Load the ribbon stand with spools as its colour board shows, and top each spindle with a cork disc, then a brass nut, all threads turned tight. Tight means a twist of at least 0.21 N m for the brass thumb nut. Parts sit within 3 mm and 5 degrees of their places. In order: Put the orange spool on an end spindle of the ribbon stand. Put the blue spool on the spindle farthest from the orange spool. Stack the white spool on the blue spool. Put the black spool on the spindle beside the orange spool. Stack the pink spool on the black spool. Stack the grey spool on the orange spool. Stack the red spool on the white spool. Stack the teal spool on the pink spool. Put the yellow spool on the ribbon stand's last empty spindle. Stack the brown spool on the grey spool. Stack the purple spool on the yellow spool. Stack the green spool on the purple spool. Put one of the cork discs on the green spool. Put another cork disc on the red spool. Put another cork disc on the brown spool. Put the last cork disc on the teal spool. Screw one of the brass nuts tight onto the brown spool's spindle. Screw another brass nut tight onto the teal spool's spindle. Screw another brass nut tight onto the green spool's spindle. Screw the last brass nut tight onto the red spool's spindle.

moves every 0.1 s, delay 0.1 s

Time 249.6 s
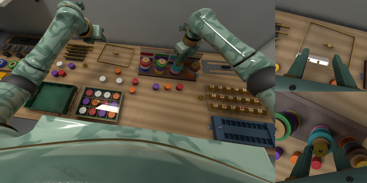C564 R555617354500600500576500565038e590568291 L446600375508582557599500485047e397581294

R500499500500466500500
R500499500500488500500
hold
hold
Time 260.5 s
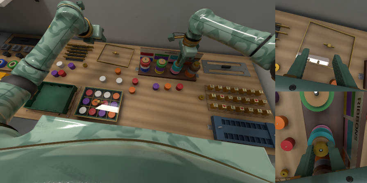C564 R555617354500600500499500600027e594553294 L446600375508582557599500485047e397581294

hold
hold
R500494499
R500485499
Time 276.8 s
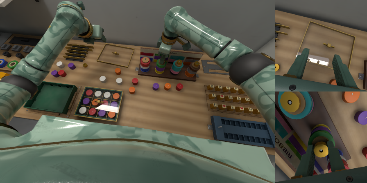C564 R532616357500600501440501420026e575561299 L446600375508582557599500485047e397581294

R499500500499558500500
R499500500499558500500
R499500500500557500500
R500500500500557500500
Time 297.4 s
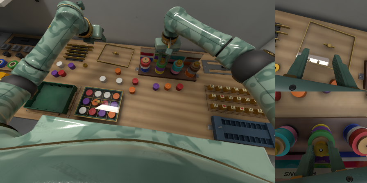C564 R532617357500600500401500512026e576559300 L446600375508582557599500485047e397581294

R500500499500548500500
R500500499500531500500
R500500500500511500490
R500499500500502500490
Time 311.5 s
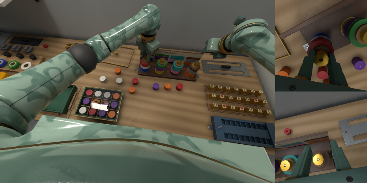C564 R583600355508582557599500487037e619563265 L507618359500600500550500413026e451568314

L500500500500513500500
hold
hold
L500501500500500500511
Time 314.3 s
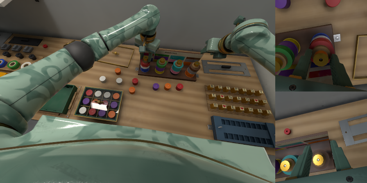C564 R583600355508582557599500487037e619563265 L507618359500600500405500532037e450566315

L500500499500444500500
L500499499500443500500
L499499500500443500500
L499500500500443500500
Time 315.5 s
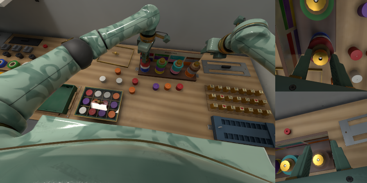C564 R583600355508582557599500487037e619563265 L507618359500600500458500409037e449565316

hold
hold
hold
L500499499500513500500
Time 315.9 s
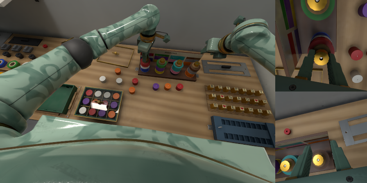C564 R583600355508582557599500487037e619563265 L507618359500600500458500409026e449565316

L500499499500536500492
L500499498500552500500
L500499498500557500500
L500499498500558500500
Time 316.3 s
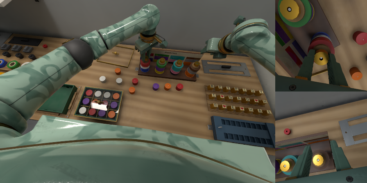C564 R583600355508582557599500487037e619563264 L507618359500600500410500455026e449565315

L500499498500558500500
L499499498500559500500
L499499498500559500500
L499499498500558500500
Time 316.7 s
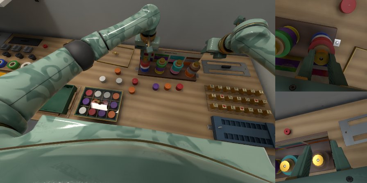C564 R583600355507582557599500487037e619563264 L507618359500600500408500540026e450566315

L499499498500557500500
L499499498500558500500
L498499498500558500500
L498499498500558500500
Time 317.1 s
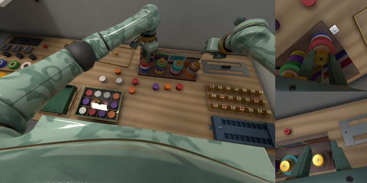C564 R583600355507582557599500487037e619563264 L507618359500600500471500596026e450567315

L498499499500558500500
L498499499500558500500
L498499499500558500500
L498499499501558500500
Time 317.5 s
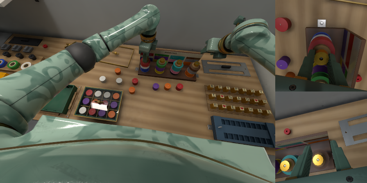C564 R583600355508582557599500487037e619563265 L507618359500600500544500590026e450567315

L498499500501559500500
L498499500501559500500
L498499500501558500500
L499499500501558500500
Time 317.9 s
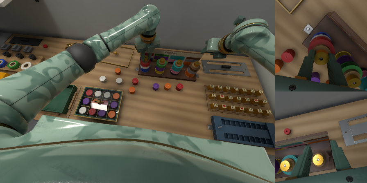C564 R583600355508582557599500487037e619563265 L507618359500600500597500523026e450568314

L499499500501558500500
L499499500501557500500
L499499500501558500500
L499499500500557500500
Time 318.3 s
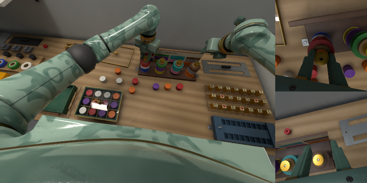C564 R583600355508582557599500487037e619563265 L507618359500600500574500432026e450568314

L500499500500557500500
L500499500500545500500
L500499499500522500500
hold
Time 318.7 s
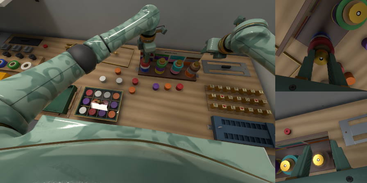C564 R583600355508582557599500487037e619563265 L507618359500600500521500402026e451568314

hold
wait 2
L500499499500500500512
hold
hold
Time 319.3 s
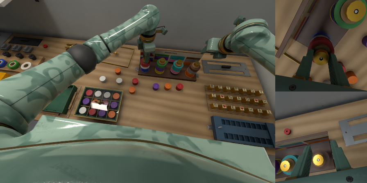C564 R583600355508582557599500487037e619563265 L507618359500600500520500402038e451568314

L500500500
L500500500500487500500
L500499500500464500500
L500499500500448500500
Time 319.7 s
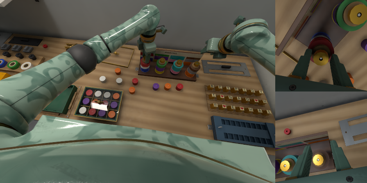C564 R583600355508582557599500487037e619563265 L507618359500600500535500406038e451568314

L499500499500443500500
L499500499500442500500
L500499500500442500500
L500499500500443500500
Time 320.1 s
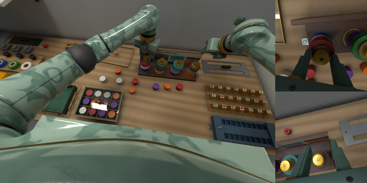C564 R583600355508582557599500487037e619563265 L507618359500600500597500475038e450568314

L500499499500443500500
L499499499500442500500
L500499500500442500500
L500500500499443500500
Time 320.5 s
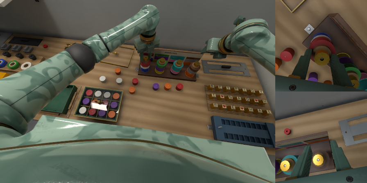C564 R583600355508582557599500487037e619563265 L507618359500600500587500548038e450568314

L500500499499443500500
L500499499500443500500
L500499500500442500500
L500499500500443500500
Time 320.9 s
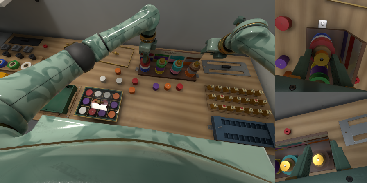C564 R583600355508582557599500487037e619563265 L507618359500600500509500600038e450567315

L500500499499443500500
L500500499499442500500
L499499500500442500500
L499499500500443500500
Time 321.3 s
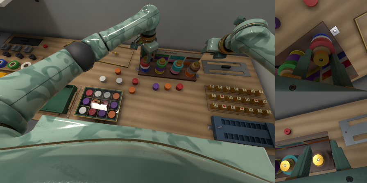C564 R583600355508582557599500487037e619563265 L507618359500600500438500578038e450567315

L500500499500443500500
L500500499500443500500
L500499500500442500500
L499499500500442500500
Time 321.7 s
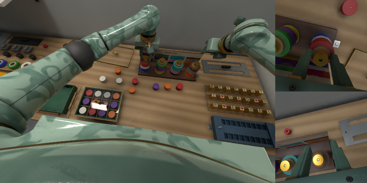C564 R583600355508582557599500487037e619563265 L507618359500600500400500492038e449566315

L500499499500443500500
L500499499500443499500
L500500500500442499500
L499500500500455500500
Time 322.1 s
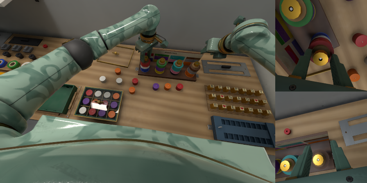C564 R583600355508582557599500487037e619563265 L507618359500600500441500419038e449565316

L500499499500479500500
L500499499500495500500
hold
hold
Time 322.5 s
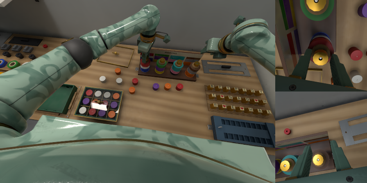C564 R583600355508582557599500487037e619563265 L507618359500600500458500409038e449565316

L500500500500500500483
hold
hold
hold
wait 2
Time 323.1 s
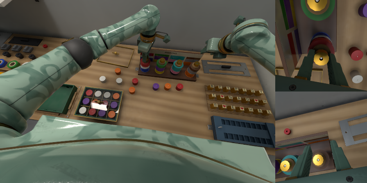C564 R583600355508582557599500487037e619563265 L507618359500600500458500409027e449565316

L500499499500513500500
L500499499500536500490
L500499499500552500500
L500499498500557500500
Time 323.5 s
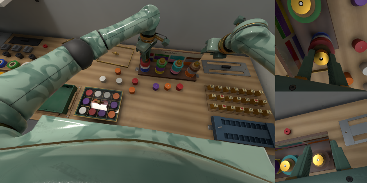C564 R583600355508582557599500487037e619563264 L507618359500600500429500430026e449565316

L500499498500558500500
L499499499500558500500
L499499499500558500500
L499499499500558500500
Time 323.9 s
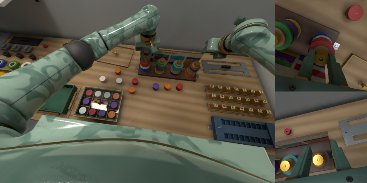C564 R583600355508582557599500487037e619563264 L507618359500600500402500520026e449566315

L499499499500557500500
L499499499500557500500
L499499499500558500500
L499499499500558500500
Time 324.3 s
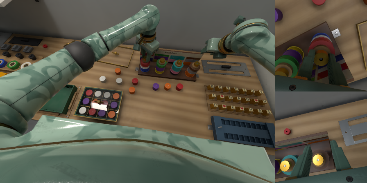C564 R583600355508582557599500487037e619563265 L507618359500600500442500581026e450566315

L499499499501558500500
L499499499501558500500
L499499499500558500500
L499499499500557500500
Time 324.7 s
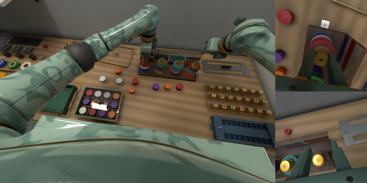C564 R583600355508582557599500487037e619563264 L507618359500600500525500597026e450567315

L499499499501557500500
L499499499501558500500
L499499499501558500500
L499499499501557500500
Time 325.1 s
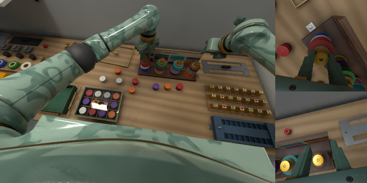C564 R583600355508582557599500487037e619563264 L507618359500600500590500543026e450568314

L499499499501558500500
L499499499500558500500
L499499499500558500500
L499499499500558500500
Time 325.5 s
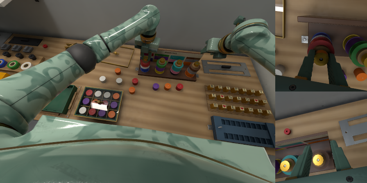C564 R583600355508582557599500487037e619563265 L507618359500600500587500450026e451568314

L499499499500558500500
L499499499500558500500
L499499499500544500500
L499499499500521500500
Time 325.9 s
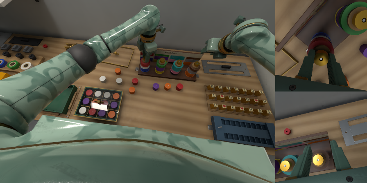C564 R583600355508582557599500487037e619563264 L507618359500600500525500403026e451568314

hold
L499499499500501500500
hold
hold
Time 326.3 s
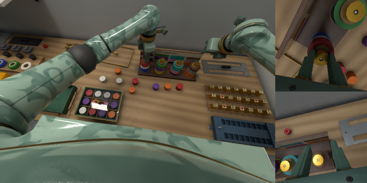C564 R583600355508582557599500487037e619563264 L507618359500600500519500402026e451568314

L499499499500499500512
hold
hold
hold
L500500500500487500500
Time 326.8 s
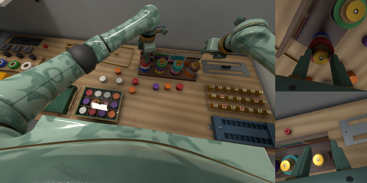C564 R583600355508582557599500487037e619563265 L507618359500600500520500402038e451568314

L500500500500464500500
L500499499500448500500
L500499499500443500500
L499499500500443500500
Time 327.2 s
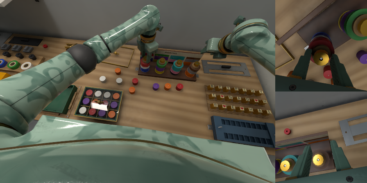C564 R583600355508582557599500487037e619563265 L507618359500600500569500428038e451568314

L499499500500442500500
L500500499500442500500
L500500499500443500500
L500499500500443500500
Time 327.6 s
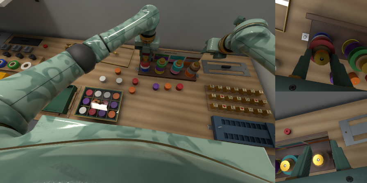C564 R583600355508582557599500487037e619563265 L507618359500600500600500507038e450568314

L500499500500442500500
L500500499500442500500
L500499499499442500500
L500499500499443500500
